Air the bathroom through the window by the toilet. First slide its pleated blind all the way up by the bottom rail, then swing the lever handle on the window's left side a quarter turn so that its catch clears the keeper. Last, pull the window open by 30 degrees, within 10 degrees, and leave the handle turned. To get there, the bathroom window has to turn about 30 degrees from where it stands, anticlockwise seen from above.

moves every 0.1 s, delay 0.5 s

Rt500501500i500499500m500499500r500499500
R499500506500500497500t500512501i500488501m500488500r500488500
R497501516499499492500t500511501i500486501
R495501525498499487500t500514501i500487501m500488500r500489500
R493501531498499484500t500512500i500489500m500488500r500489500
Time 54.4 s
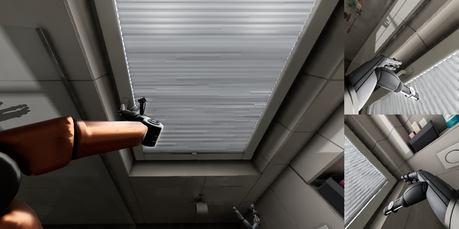C531 R591678311489499599599500511081t513490603i518589604m503590605r489590602e618635230 L455560366499496600598482500081t513510603i518411604m503411605r489410602e443529263

R490501533497499482500t500512500i500489500m500488500r500488500
R488501532497498482500t500511500i500490500m500488500r500489500
R487501532498498482500t500506500i500498500m500498500
R485501531498498482500t501518497i500491499m500495499r500495500
R483500530498498482500t500500499i500498500m500499500
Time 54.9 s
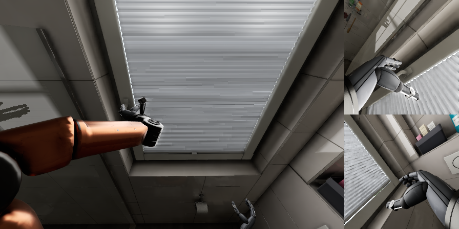C531 R589679320488502599598482512057t513505605i518573606m503575605r490576602e617638238 L455560366499496600598482500081t513510603i518411604m503411605r489410602e443529263

R482500530498498481500t501512497i500490498m500493499
R481500530498499482500t500494501i500502500m500498500
R479500529498499482500m500499500
R477500529498498482500
R476500529498498482500
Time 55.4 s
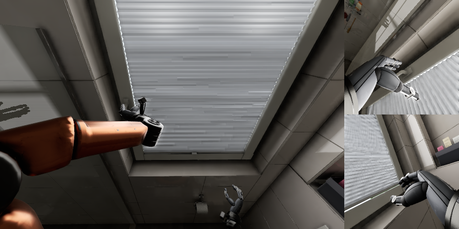C531 R582680336487510599587454516031t513520604i518562605m503565605r490564602e615642252 L455560366499496600598482500081t513510603i518411604m503411605r489410602e443529263

R475500529498498482500
R474500530499498482500
R474500530499498482500
R473500531499498482500e481501525
R473500532499498482500
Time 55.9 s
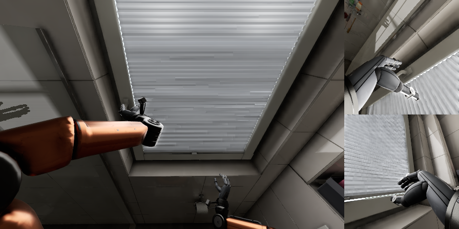C531 R571680352489517598566427521033t513517604i518562605m503562605r490563602e609644269 L455560366499496600598482500081t513510603i518411604m503411605r489410602e443529263

R473501534500498481500
R474502536500499482500
R475503537500499483500
R479503535500499484500
R484503531500499487500
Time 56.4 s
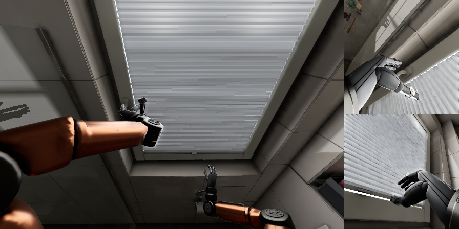C531 R555681371493523597533409524034t513516604i518562605m503562605r490563602e596644287 L455560366499496600598482500081t513510603i518411604m503411605r489410602e443529263

R491501520500500492500 L500499499
R497500507
hold
hold
hold
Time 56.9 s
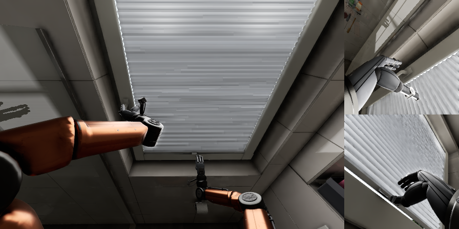C531 R543683388497523597504403523034t513516604i518562605m503562605r490563602e584644298 L455560366499496600598482500081t513510603i518411604m503411605r489410602e443529263

R500500500
R500501503t500505500i500495500m500495500r500495500 Lt500494501i500506501m500507500r500507500
R501504510 Lt500489501i500512501m500512500r500512500
R501506517i500495500r500495500 Lt500488501i500513501m500512500r500512500
R501506519t500504500i500495500m500495500r500494500 Lt500488500i500511500m500512500r500512500
R500504516t500504500i500495500m500495500r500494500 Lt500489500i500510500m500512500r500512500
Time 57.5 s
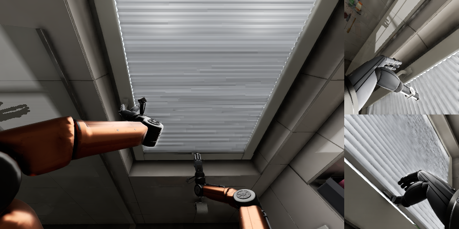C531 R542683392498523597500403523034t513516604i518562605m503562605r490563602e580644301 L455560366499496600598482500081t513510603i518411604m503411605r489410602e443529263

R500502510i500495500r500494500 Lt500495500i500502500m500502500r500506500
R500501505t499504500i500495500m500495500r500494500 Lt501481498i500510499m500505499r500505500
Rt499504500i500495500m500495500r500494500 Lt500495500i500503500m500502500
R500499500t500504500i500495500m500495500r500494500 Lt501481497i500512499m500508499
R500500501t500504500i500495500m500501500r500494500 Lt499506500i500498500m500502500
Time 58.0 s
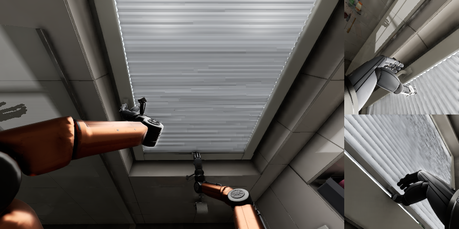C531 R542686399498523597500403523022t513522604i518556605m503556605r490556602e572647303 L455560366499496600598482500058t513496605i518426606m503425605r490425602e443529263

R500499501t500505500i500495500m500501499r500494500
R500491501t500505500i500499500r500499499 Li500495500
R500482501t500506500
R500469501502500500500t501512496i500494498m500497499r500498499
R500459501503500500500t503528489i499486495m500493498r500498499e522477502
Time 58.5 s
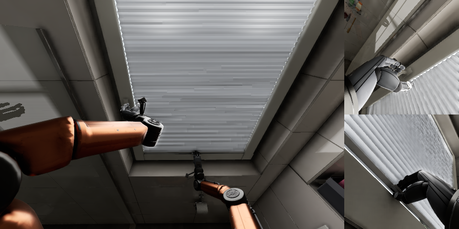C531 R542686402498523597500403523010t513527604i518549605m503551606r489547603e570647304 L455560366499496600598482500032t513480604i518437605m503434605r490432602e443529263

R500451501503500500500t506540479i498479490m500490496r501496498
R500445501503499500500t506538478i498481489m501491496r501495498
R500442501503499500500t506538478i498479488m501493497r501496498
R500442500503500500500m500496498
R500442501503500500500m500497499
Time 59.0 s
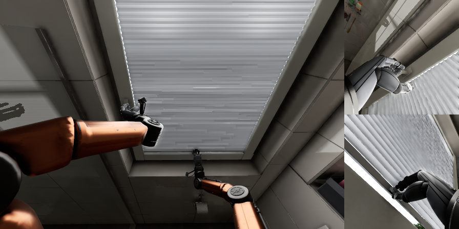C531 R542679401498523597500403523012t512524606i518546605m503552605r489544602e575642304 L455560366499496600598482500044t512489604i518433605m503433605r490432602e443529263

R500443501503500500500e514468498
R500444501503500500500e512470497
R500443501503500500500e510467497
R500442501503500500500e508467497
R500443501503500500500
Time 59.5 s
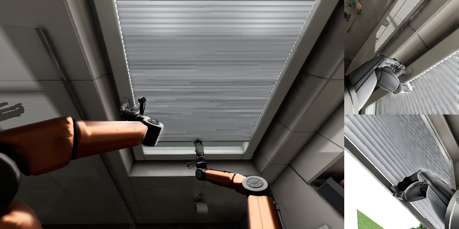C531 R542652401498519598500402519001t512529605i517542605m504543602r490543601e587625305 L455559366499496600598482500044t512489604i518433605m503433605r490432602e443529263

R500443501503500500500
R500443501503500500500
R500444501503500500500
R500443501503500500500
R500443501503500500500e500472493
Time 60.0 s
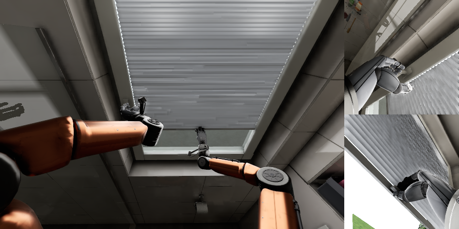C531 R542623401497515599500401515001t512529605i517543605m504544602r490543601e593607304 L455559366499496600598482500044t512489604i518433605m503433605r490432602e443529263

R500443501503500501500
R500443501503500501500
R500442501503500500500 L499502501
R500442500503500500500 L496508504499499500500
R500444500503500500500 L493516508497497501500
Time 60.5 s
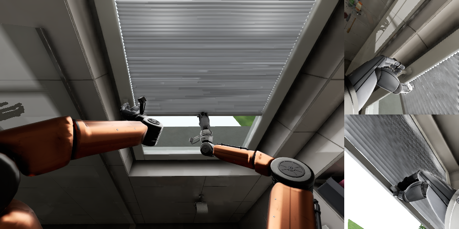C531 R542591401497511599499401511001t512530605i517543605m504544603r490543601e595586300 L455559366499496600598482500044t512489604i518433605m503433605r490432602e443529263

R500443500503500500500m500495498e494479493 L490524511496495502500
R500444500503500501500e493481494 L488531511496494502500
R500445500503500501500 L489535508496494502500
R500446500503500500500 L490538505495493503500
R500446500 L491539503496493503500
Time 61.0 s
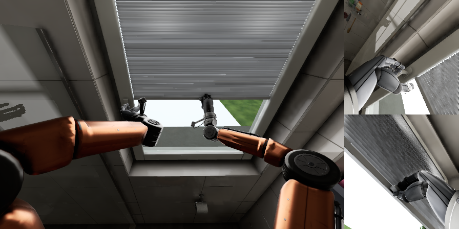C531 R542563401497507600500400507001t512530604i517543605m504544603r490543601e592571295 L454562367498497600598482501044t512489604i518433605m503433605r490432602e444529266

R500446500502499500500 L492538502497493503500
R500446499503499500500e488488499 L492539501498492504500
R500447499503500500500 L491539502499491505500
R501447499503500501500 L490538506500491505500
R501447499 L488535511501492505500
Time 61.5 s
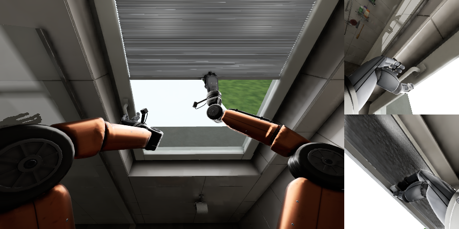C531 R542534402497502600500400502001t512530604i517543605m504544603r490544602e587560291 L448581371486505599598487514044t512489604i518433605m503433605r490432602e450535278

R500449499502500500500t506536479i498478487m500494496 L486531518502492504500
R501453499503500500500 L487525522503493504500
R501461499 L488518520503495503500
R501470499 L491510516502497502500
R501484499 L495504508
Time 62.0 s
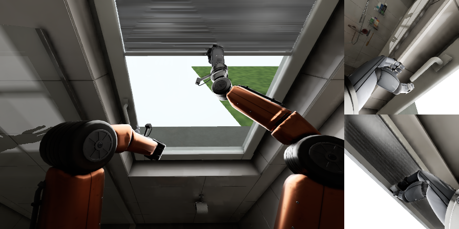C531 R542508401496499600500400499001t512530604i517543605m504544603r490544602e581554291 L443600373472505596596495528044t512489604i518433605m503433605r490432602e456543291

R501494499
hold
hold
hold
R501499499501500500500
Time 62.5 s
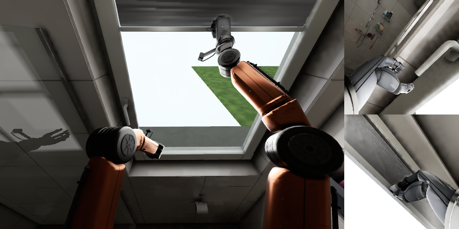C531 R542484401496496600500400496001t512530604i518543605m503544603r490544602e568550294 L436612383461499592592500539044t512489604i518433605m503433605r490432602e461559305

L501498499
hold
Rt505535480
hold
hold
L501498499
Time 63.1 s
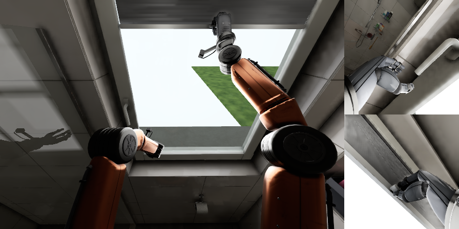C531 R542484402496495600500400495001t512530604i518543605m503544603r490544602e567550294 L436612383461499592592500539044t512489604i518433605m503433605r490432602e461559305

R501494499e501497502 L501494499e501495500
R501485499e501488502 L500486499e501487500
R501477499e498480501 L500478499e500480500
R501473499e495478502 L500474499e499477499
R501473499e495479502 L501474499e500477499
R501476499e498480501 L501478499e500479500
R501481499e502480500 L500482499e501482502
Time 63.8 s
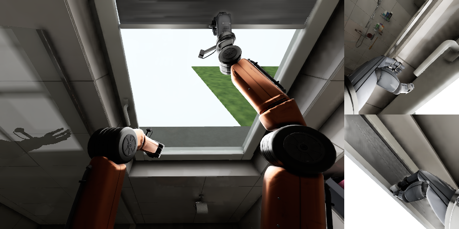C531 R542484402496495600500400495001t512530604i518543605m503544603r490544602e568551295 L436612383461499592592500539044t512489604i518433605m503433605r490432602e461559305

R501487499e506483499 L500488499e501487503
hold
hold
L500500500
hold
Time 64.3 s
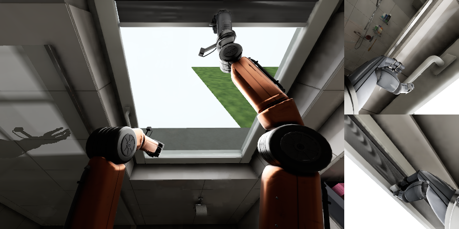C531 R542482402496495600500400495001t512530604i518543605m503544603r490544602e566551295 L436610383461499592592500539044t512489604i518433605m503433605r490432602e461558304

hold
R501497498t503522491i499488494m500498498r500498499 L496500507t501494500i500505500m500504500r500505500
R501498498t500502500i500499500m500499500r500499500 L492502515
Rt500498500i501502500m500502500r500502500 L491502519i500505500m500504500r500505500
R501498496t500496500i502504500m500504500r500504500 L492500518t500496500i500505500m500504500r500505500
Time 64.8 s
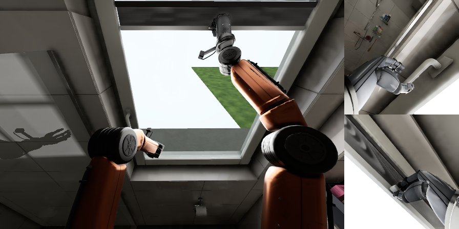C531 R542485402496496600500400496001t512529605i518542604m503543602r490543601e568551295 L436612383461499592592500539044t512489604i518433605m503433605r490432602e461558305

R501499489t500493499i501512500m500510501r500508500 L494499514t500497500i500504500m500504500r500505500
R501499479501500501500t500484498i500519500m500519502r500517501 L496499510t500497500i500504500m500504500r500505500
R504496468504501504500t501486499i500519501 L498498505t500497500i500504500m500504500r500505500
R508492461508502507500t501492500m500512502 L499499501t500497500i500504500m500504500r500505500
R514483461510502508500t500499500r500508500 Lt500497500i500504500m500504500r500505500
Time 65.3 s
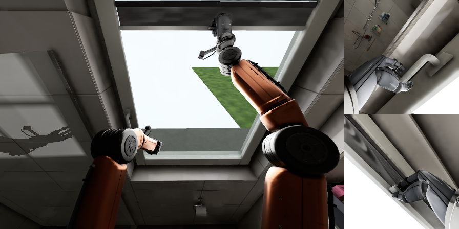C531 R542484401496495600500400495007t512524605i518543605m503545602r490544601e569550294 L433613391461499592592500539033t513483604i518438605m503437605r490438602e460563308

R519476465511502509500r500506500e511494482 Lt500497500i500504500m500504500r500505500
R522471469510502508500t500502500i500501500m500501500 L500500501t500497500i500504500m500504500r500505500
R525470472509502508500 Lt500496500i500505500m500504500r500505500
R526469472508502507500 Lt500502500i500505500m500504500r500505500
R525469471508501507500 L500499499500500499500i500505500m500504500r500506500
